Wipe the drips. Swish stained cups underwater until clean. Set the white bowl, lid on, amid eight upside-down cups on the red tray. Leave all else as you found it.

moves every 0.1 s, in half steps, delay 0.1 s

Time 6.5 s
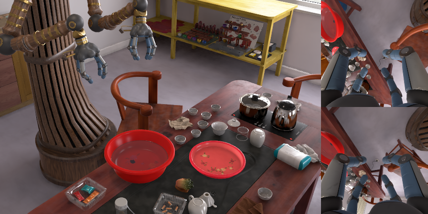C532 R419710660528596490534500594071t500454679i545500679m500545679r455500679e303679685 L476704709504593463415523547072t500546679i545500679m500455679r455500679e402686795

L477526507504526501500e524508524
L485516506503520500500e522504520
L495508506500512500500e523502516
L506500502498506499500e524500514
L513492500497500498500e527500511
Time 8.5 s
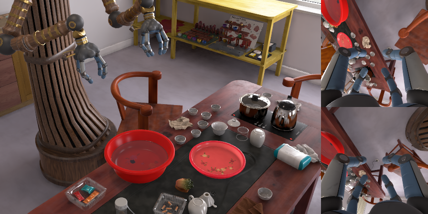C532 R419710660528596490534500594071t500454679i545500679m500545679r455500679e303679685 L496697711521589459414537534072t500546679i545500679m500455679r455500679e431686815

L521498519496488499500e523498529
L519500521497488498500e523496529
L519502521497488498500e522496530
L518506522496488499500e521496532
L515506522497488500500e522496533
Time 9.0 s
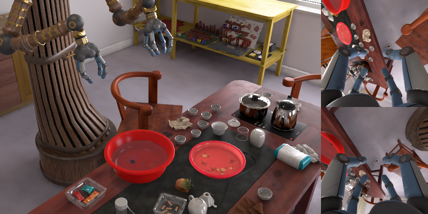C532 R419710660528596490534500594071t500454679i545500679m500545679r455500679e303679685 L502698715528587459411539523072t500546679i545500679m500455679r455500679e436685824

L511506524497490500500e520496533
L507508523498492499500e518496535
L500506523498494499500e518496535
L491500521500496497500e520494536
L481494518501498496500e523492536
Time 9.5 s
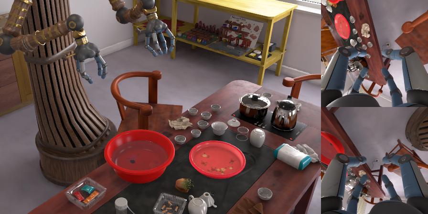C532 R419710660528596490534500594071t500454679i545500679m500545679r455500679e303679686 L504700721532586459410541514072t500546679i545500679m500455679r455500679e441685833

L468490515502504494500e523490536
L453486514502508494500e524490534
L443482514505512494500e525488533
L438484517506516492500e527484534
L436488526508516493500e526482538
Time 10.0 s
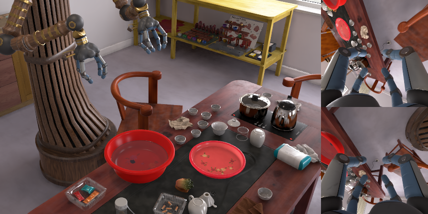C532 R419710660528596490534500594071t500454679i545500679m500545679r455500679e303679685 L493697724536584460414547521072t500546679i545500679m500455679r455500679e446683843

L446496542511514496500e526484541
L467504555511510499500e522484546
L490510564512504502500e518484548
L510514571513500503500e512486546
L526514577512496504500e510488546
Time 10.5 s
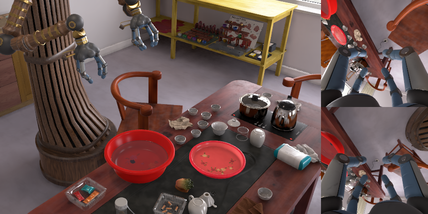C532 R419710660528596490534500594071t500454679i545500679m500545679r455500679e303679685 L484698737535587464418547532072t500546679i545500679m500455679r455500679e450680856

L535514579512494507500e507488546
L541516581512492507500e502488545
L542516582509490507500e500488546
L541516584509488507500e497490546
L537514585509488507500e495492542
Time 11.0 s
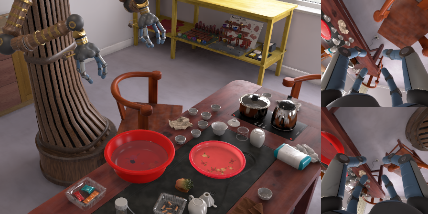C532 R419710660528596490534500594071t500454679i545500679m500545679r455500679e303679685 L494703759532591475413539531072t500546679i545500679m500455679r455500679e450677870

L535514584509490507500e493492541
L533512584508490509500e492490542
L528512584508490509500e491490541
L524512583507490508500e489492540
L519512579507490508500e487492538
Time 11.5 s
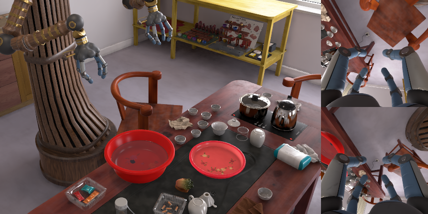C532 R419710660528596490534500594071t500454679i545500679m500545679r455500679e303679685 L503707782527595485408530525072t500546679i545500679m500455679r455500679e447675883

L516510579507490508500e487492536
L513508577507490508500e485492534
L510508574507490508500e485492532
L508508573507490508500e485492532
L505510571504492508500e484494530
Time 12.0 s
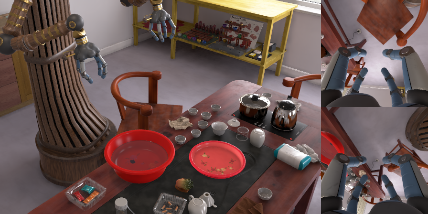C532 R419710660528596490534500594071t500454679i545500679m500545679r455500679e303679685 L507710803522597492404523517072t500546679i545500679m500455679r455500679e442673893

L503508567504492508500e482494529
L502506565504492508500e483492528
L499506563504492508500e483492528
L497506562502492507500e482494526
L495504557502492507500e481494524
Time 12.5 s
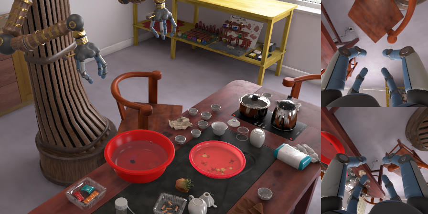C532 R419710660528596490534500594071t500454679i545500679m500545679r455500679e303679685 L508712821515599496402515510072t500546679i545500679m500455679r455500679e436672902

L495504555502492507500e484494520
L493506551502494507500
L491506549502494507500
L491502547503494505500
L491502544502494504500
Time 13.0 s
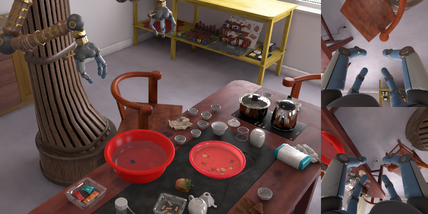C532 R419710660528596490534500594071t500454679i545500679m500545679r455500679e303679685 L506714836509600498400509504072t500546679i545500679m500455679r455500679e430671908

L491502541501494506500
L490502538501496506500e491492518
L491502534502496504500e492490517
L491502531502496504500
L490502528501496506500
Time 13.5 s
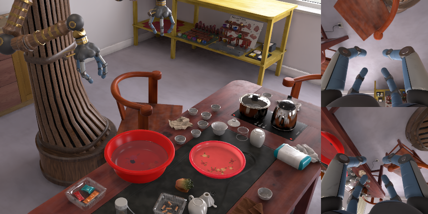C532 R419710660528596490534500594071t500454679i545500679m500545679r455500679e303679685 L504715846505600500400505500072t500546679i545500679m500455679r455500679e425669913

R497500500 L490500525
L491500524500496503500
L491500521500496503500
L494500518
L493500515500498503500
